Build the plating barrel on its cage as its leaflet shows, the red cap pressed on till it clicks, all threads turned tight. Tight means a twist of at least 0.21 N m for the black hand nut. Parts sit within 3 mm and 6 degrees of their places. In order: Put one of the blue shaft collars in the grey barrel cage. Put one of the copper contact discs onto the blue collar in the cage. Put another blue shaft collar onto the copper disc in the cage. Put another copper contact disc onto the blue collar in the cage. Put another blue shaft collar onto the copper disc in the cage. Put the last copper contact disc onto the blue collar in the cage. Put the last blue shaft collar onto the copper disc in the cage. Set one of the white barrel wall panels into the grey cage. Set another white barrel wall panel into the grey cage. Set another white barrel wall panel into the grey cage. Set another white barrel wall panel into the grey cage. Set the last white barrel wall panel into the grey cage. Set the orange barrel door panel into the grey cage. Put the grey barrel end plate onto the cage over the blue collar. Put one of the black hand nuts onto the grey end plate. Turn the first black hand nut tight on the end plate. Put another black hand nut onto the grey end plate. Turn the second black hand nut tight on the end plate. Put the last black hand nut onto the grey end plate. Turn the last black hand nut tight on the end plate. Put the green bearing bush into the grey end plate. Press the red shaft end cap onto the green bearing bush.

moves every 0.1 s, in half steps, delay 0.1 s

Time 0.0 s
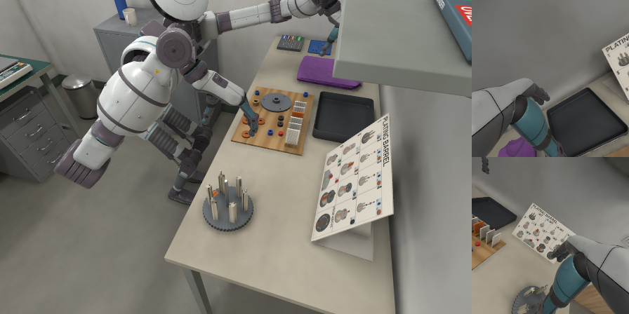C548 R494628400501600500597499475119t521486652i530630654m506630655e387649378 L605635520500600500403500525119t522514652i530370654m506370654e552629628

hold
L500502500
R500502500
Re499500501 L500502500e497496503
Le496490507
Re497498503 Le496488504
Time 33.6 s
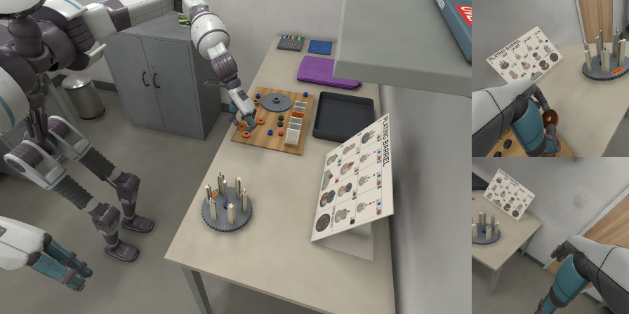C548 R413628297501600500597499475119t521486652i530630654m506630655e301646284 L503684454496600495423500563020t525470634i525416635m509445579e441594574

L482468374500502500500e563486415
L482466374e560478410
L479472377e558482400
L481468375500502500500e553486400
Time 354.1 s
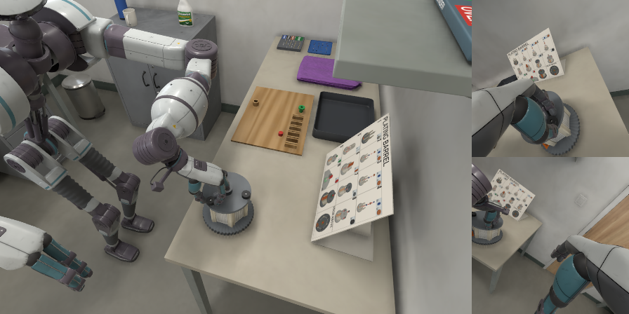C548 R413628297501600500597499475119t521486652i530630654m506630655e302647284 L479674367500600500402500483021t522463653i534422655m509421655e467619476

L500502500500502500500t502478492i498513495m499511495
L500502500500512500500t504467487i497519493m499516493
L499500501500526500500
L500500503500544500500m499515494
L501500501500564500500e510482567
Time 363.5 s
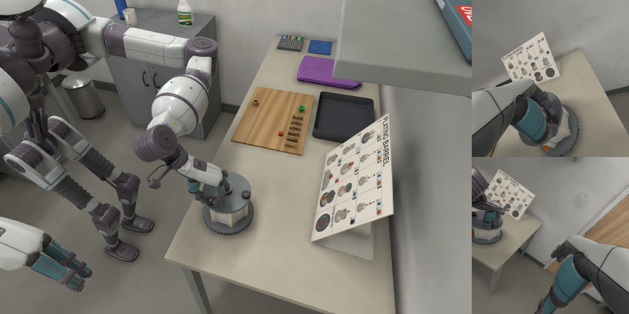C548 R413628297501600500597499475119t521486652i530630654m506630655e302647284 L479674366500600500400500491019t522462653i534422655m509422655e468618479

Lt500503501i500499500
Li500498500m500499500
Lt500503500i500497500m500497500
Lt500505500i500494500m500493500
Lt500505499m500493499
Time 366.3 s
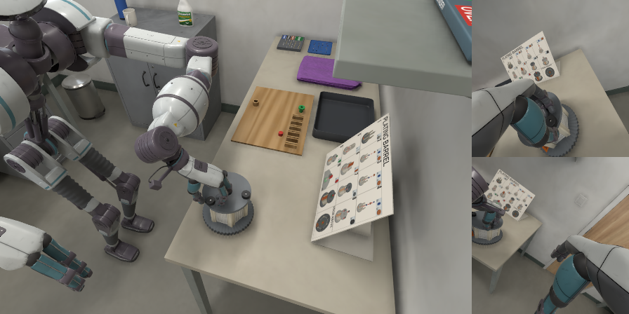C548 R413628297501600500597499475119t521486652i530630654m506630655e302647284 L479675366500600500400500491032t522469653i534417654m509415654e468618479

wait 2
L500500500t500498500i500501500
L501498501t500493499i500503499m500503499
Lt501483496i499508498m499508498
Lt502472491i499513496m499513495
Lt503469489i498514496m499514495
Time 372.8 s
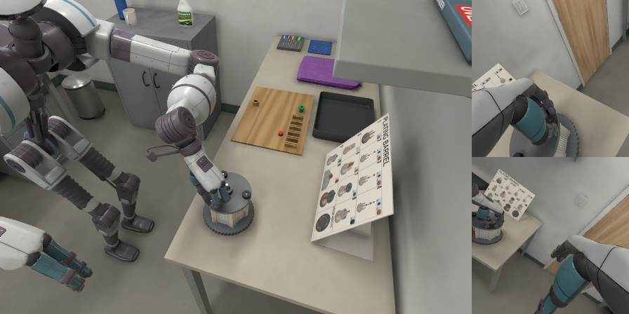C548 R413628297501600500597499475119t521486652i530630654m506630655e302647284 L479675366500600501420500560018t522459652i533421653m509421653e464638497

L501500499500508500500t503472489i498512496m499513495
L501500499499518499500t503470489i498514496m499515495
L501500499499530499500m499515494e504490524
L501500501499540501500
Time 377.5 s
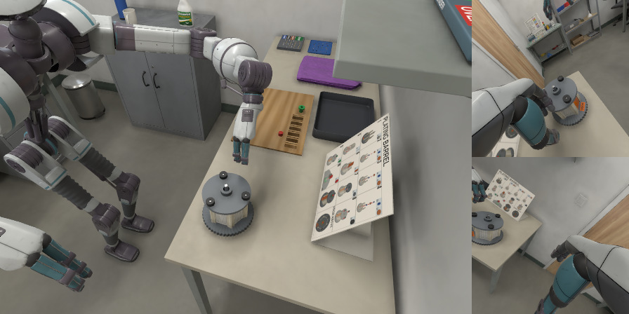C548 R413628297501600500597499475119t521486652i530630654m506630655e302647284 L508665413500600500508500600041t521473653i533411655m509411655e459629537

L565524608501480501500e473500564
L565524608503480500500e473500558
L566522606501478499500e473498555
L566524606501478499500e474500551
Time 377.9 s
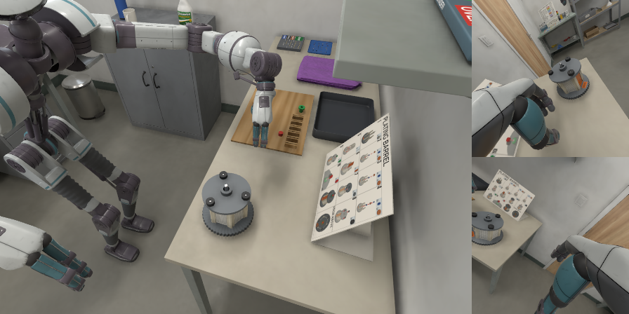C548 R413628297501600500597499475119t521486652i530630654m506630655e302647284 L523670436500600500492500600041t521473653i533411655m509411655e453629550

L567522608500478500500e474500545
L566522609500478500500e477500539
L565522608501480499500e480498534
L565524608501480499500e483498528
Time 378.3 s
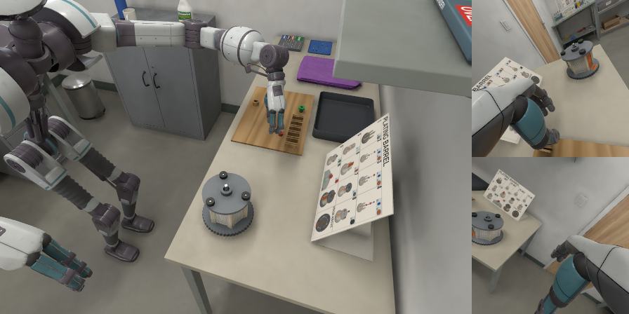C548 R413628297501600500597499475119t521486652i530630654m506630655e302647284 L537675460499600500476500597042t521473653i533411655m509411655e449629559

L566522606501478499500e486498523
L566524606501478499500e489500517
L566524606501478499500e491500511
L565522608501478499500e496500507
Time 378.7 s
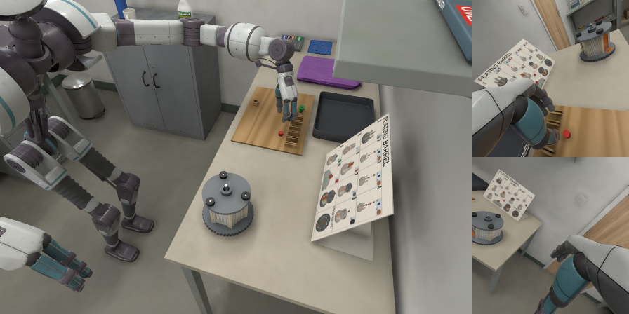C548 R413628297501600500597499475119t521486652i530630654m506630655e302647284 L551680483499600500461500592042t521473653i533411655m509411655e446629563

L565522608501478499500
L566524606501478499500
L567522605501478499500e511496483
L565524602503480497500e517494477
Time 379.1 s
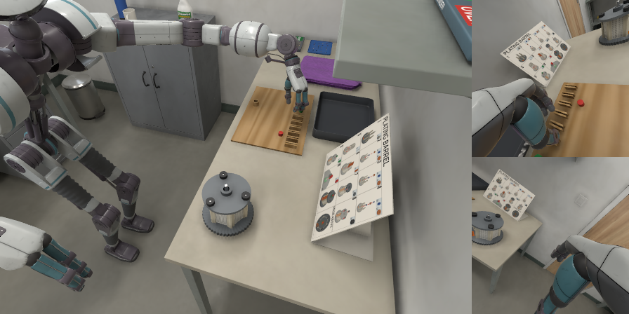C548 R413628297501600500597499475119t521486652i530630654m506630655e302647284 L565685506499600499446500584042t521473653i533411655m509411655e447629561

L559524594503482497500e520496469
L541530567501486499500
L522530534501492499500
L510522513
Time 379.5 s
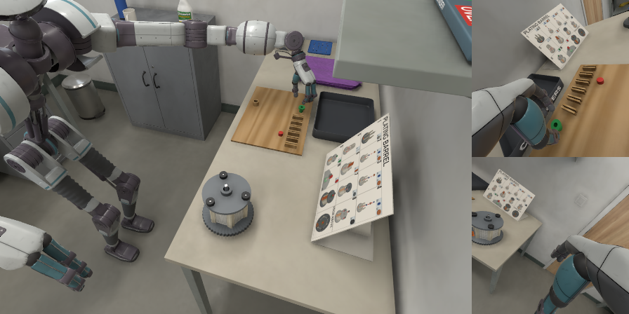C548 R413628297501600500597499475119t521486652i530630654m506630655e302647284 L576691524499600499437501577042t521473653i533411655m509411655e451630554

hold
hold
hold
hold
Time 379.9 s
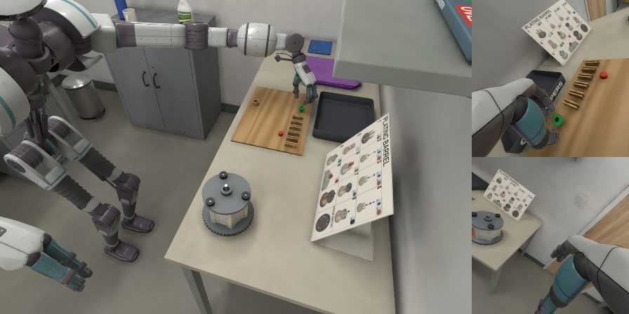C548 R413628297501600500597499475119t521486652i530630654m506630655e302647284 L576692525500600500436500577042t521473653i533411655m509411655e451630554

hold
L503520489
L506536477
L506542480
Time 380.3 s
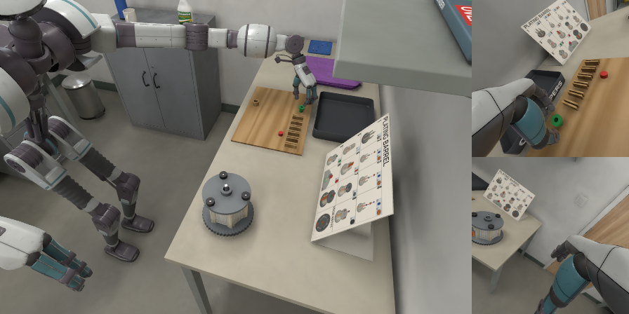C548 R413628297501600500597499475119t521486652i530630654m506630655e302647284 L577696523500600500436500577042t521473653i533411655m509411655e452632551

L506534489t500497500i500502500m500502500
L501524496t500493500i500505500m500505500
L499512499t500490500i500508500m500509500
Lt500489500i500510500m500510500
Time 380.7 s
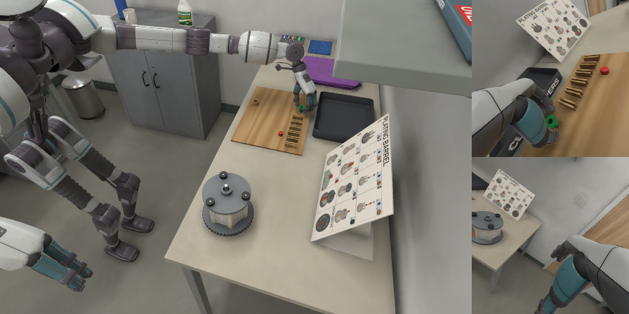C548 R413628297501600500597499475119t521486652i530630654m506630655e302647284 L578702521500600500436500577031t521467653i533416655m509416655e453634549

Lt500490500i500511500m500511500
Lt500496499i500502500m500502499
Lt501485494i499505497m500506496
Lt503473490i498509496m499510494
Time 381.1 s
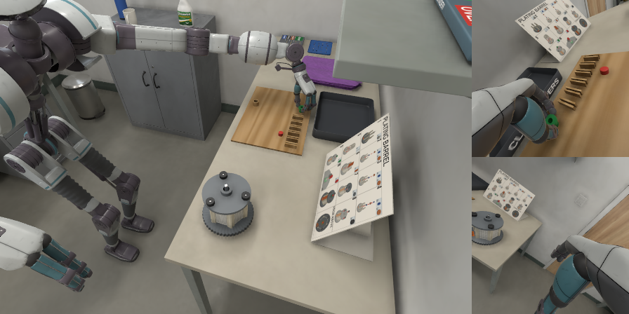C548 R413628297501600500597499475119t521486652i530630654m506630655e302647284 L577702521500600500436500577022t522463653i534420655m509420655e453634549

L500498500t503471489i498513495m499513494
L500490500t503471490i498515496m499515494
L500484500i498515495
L500488500m500515494
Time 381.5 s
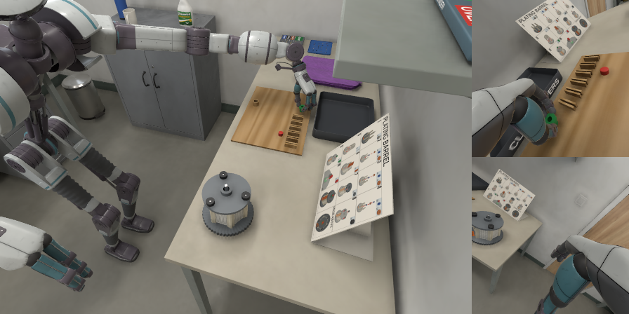C548 R413628297501600500597499475119t521486652i530630654m506630655e302647284 L577700521500600500436500577019t522460652i534420654m508420654e453634549

hold
hold
L500476500
L497448494
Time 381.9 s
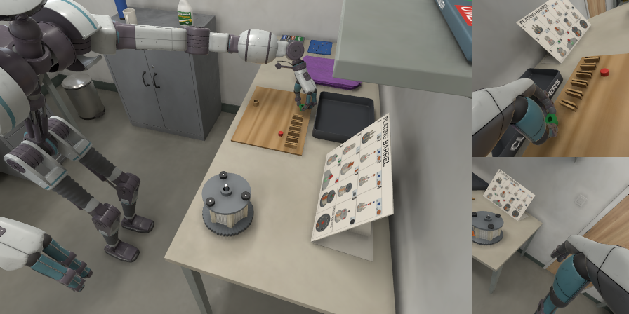C548 R413628297501600500597499475119t521486652i530630654m506630655e302647284 L577698521500600500436500577020t522461652i534421654m509420654e453633550

L480430469t503470488i497515495m499516493e486470542
L462430436
L448446411i497516495
L440468396499502501500
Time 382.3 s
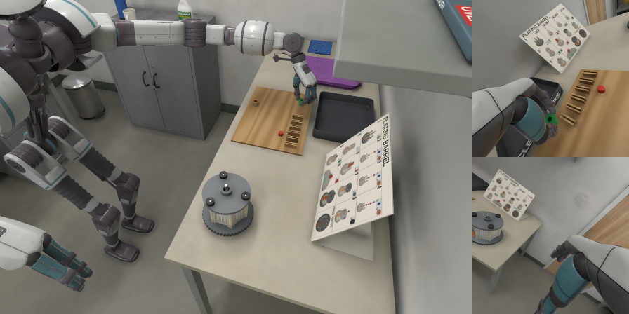C548 R413628297501600500597499475119t521486652i530630654m506630655e302647284 L570684509500600501436500577019t522460652i534421654m508420654e448628560

L435478389e483496528
L437478388497502500500e489492520
L437476388e496494510
L435476389496502501500e501494501
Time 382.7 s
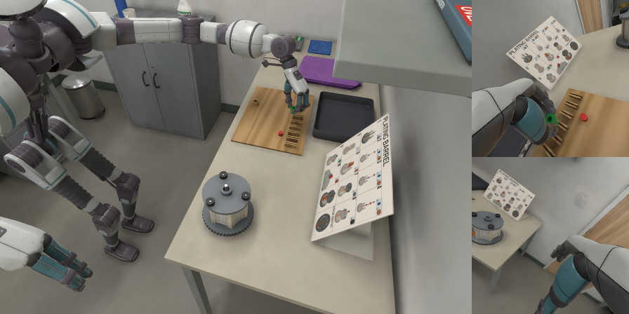C548 R413628297501600500597499475119t521486652i530630654m506630655e302647284 L557679485501600500437500578019t522460652i534420654m508420654e445627565

L435478389
L437476391499502501500
L435478389499504501500
L437476388e517496475
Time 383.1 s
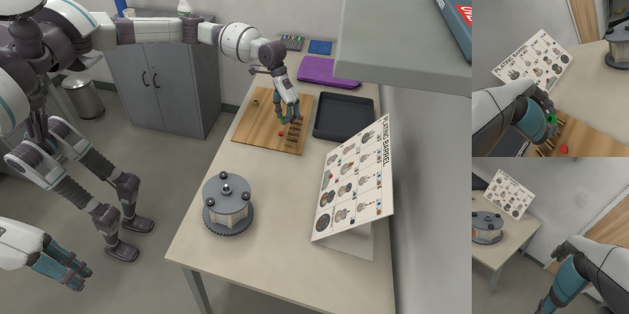C548 R413628297501600500597499475119t521486652i530630654m506630655e302647284 L543674461500600499438501579019t522460652i534420654m508420654e447627562

L437476388e520492472
L435476389497502500500t502471489e523494466
L435478389
L437476391499502501500
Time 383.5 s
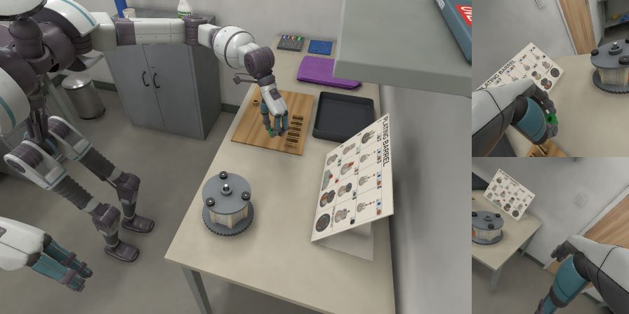C548 R413628297501600500597499475119t521486652i530630654m506630655e302647284 L529669437500600498439502579019t522460652i534421654m508420654e452625555

L435478389499502501500
L435476389e530498439
L435476389499502501500e530494436
L435476389e530494428
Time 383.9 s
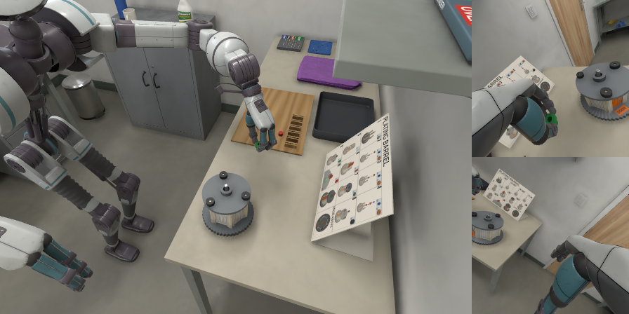C548 R413628297501600500597499475119t521486652i530630654m506630655e302647284 L515664413500600498440502580019t522460652i534421654m508420654e459625542

L435478389497504500500e529496424
L437476391
L438478395
L441482401
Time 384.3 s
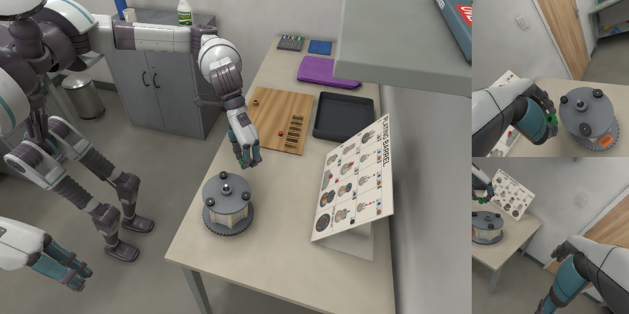C548 R413628297501600500597499475119t521486652i530630654m506630655e302647284 L501659390499600497441502581019t522460652i534421654m508420654e464625524

L458496426e513498436
L475510455e507498462
L489510483t501471489e501504484
L497504497
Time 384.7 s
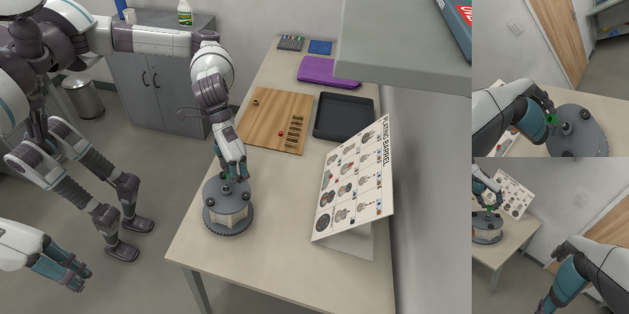C548 R413628297501600500597499475119t521486652i530630654m506630655e302647284 L495660378499600497441502581019t522460652i534421654m508420654e466625514

hold
hold
L500502500500502500500
hold
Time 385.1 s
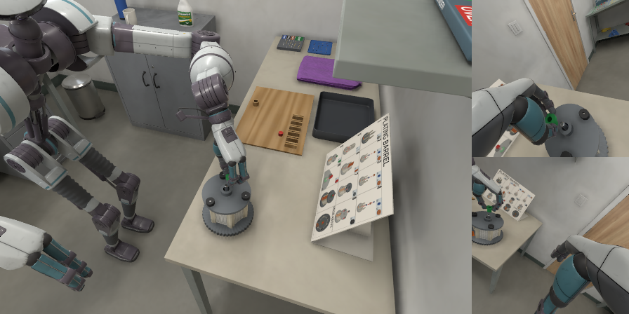C548 R413628297501600500597499475119t521486652i530630654m506630655e302647284 L495660378500600497442502581019t521460652i534421654m508420654e466625515

L500500500
hold
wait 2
L487502499
L477504497
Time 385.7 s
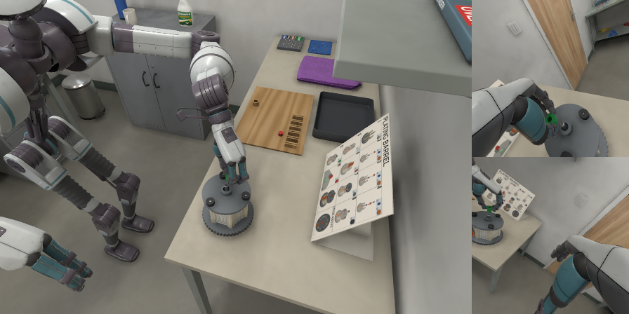C548 R413628297501600500597499475119t521486652i530630654m506630655e302647284 L495660378499600497442502581019t521460652i534421654m508420654e466625515

L480506494501500501500
L489506494
L496508496
L499508499
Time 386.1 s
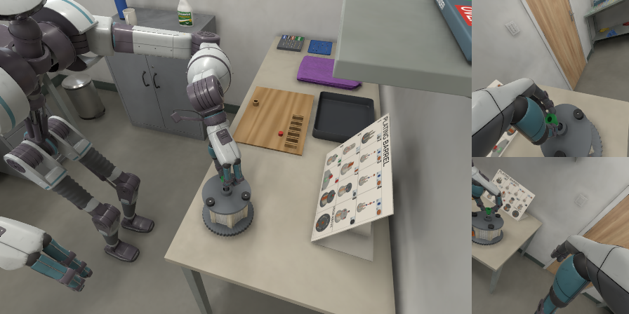C548 R413628297501600500597499475119t521486652i530630654m506630655e302647284 L491661377499600497442502581019t521460652i534421654m508420654e466626514

L500506500
L499506501
L500506500
L500506500
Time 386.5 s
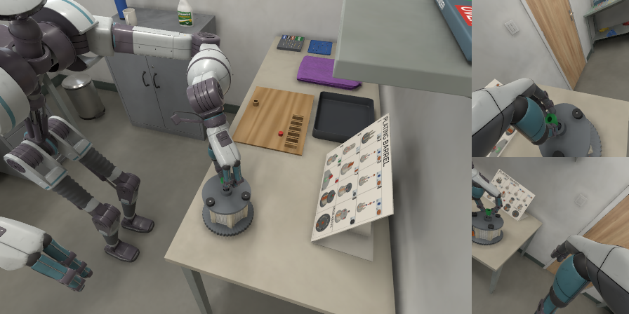C548 R413628297501600500597499475119t521486652i530630654m506630655e302647284 L491663377499600497442502581019t521460652i534421654m508420654e466627514

L500504500
hold
hold
hold
L500506500501500501500
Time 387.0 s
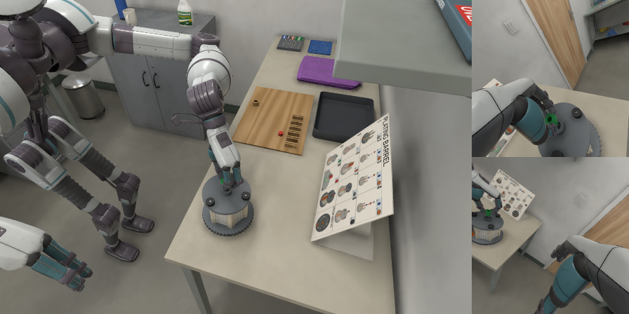C548 R413628297501600500597499475119t521486652i530630654m506630655e302647284 L491664377499600497442502581019t521460652i534421654m508420654e466628514

L500512500503500503500i497517494m500516494
L501516499507500504500
L501514499508500506500
L500512500507504504500
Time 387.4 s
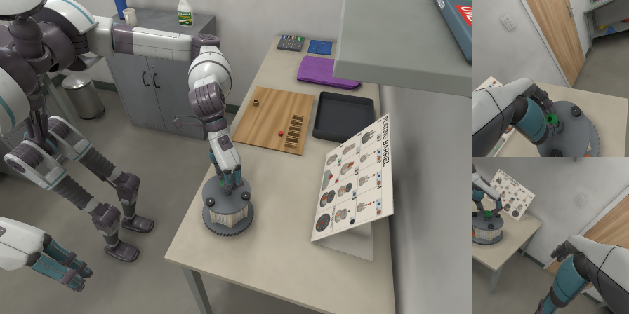C548 R413628297501600500597499475119t521486652i530630654m506630655e302647284 L491666377496600501442497581019t521460652i534421654m509420654e466628512

L500510500503508503500
L499508501500514503500
L500506503499518501500
L500504503500514500500
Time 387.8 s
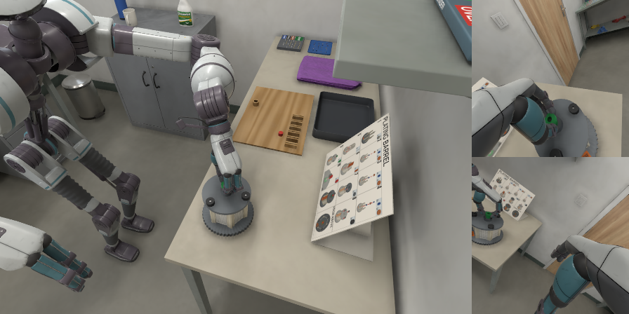C548 R413628297501600500597499475119t521486652i530630654m506630655e302647284 L491668377495600502450495586019t521460652i534421654m509420654e466628511

hold
hold
L499506501500500500500e500498506
L499510501497500500500e499502510
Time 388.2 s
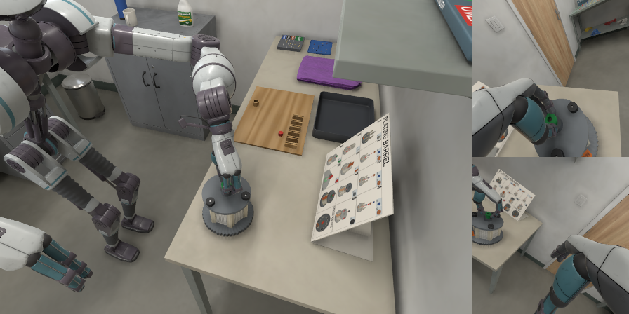C548 R413628297501600500597499475119t521486652i530630654m506630655e302647284 L491669377495600503452495588019t521460652i534421654m509420654e466628512

L499510504496500499500
L499508504
L499508501499500499500
L499506501499500499500t502478493i498513496m500513495
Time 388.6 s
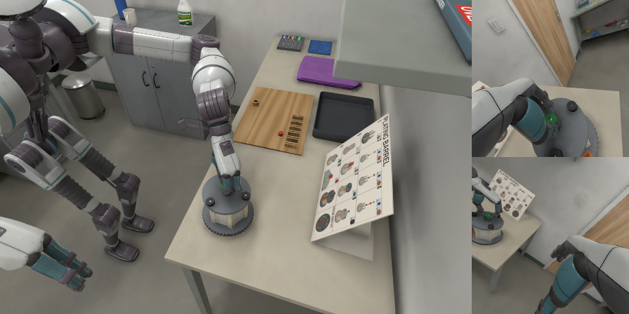C548 R413628297501600500597499475119t521486652i530630654m506630655e302647284 L491671377496600500452498588019t521460652i534421654m509420654e465630513

Lt501492498i499504499m500504499
Lt500500499i500499500m500499500
Lt500500499
Li500499500m500499500
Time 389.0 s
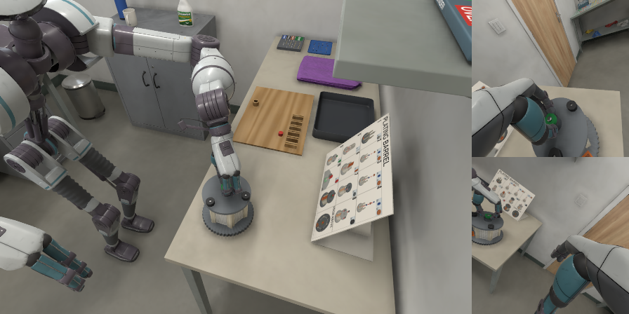C548 R413628297501600500597499475119t521486652i530630654m506630655e302647284 L491671377497600500452499588023t521462652i534419654m509418654e465630514

Lt500501500m500499500
Lt500502500i500498500m500497500
Lt500506501i499495500m500495500
Lt500506501i499494500m501495500
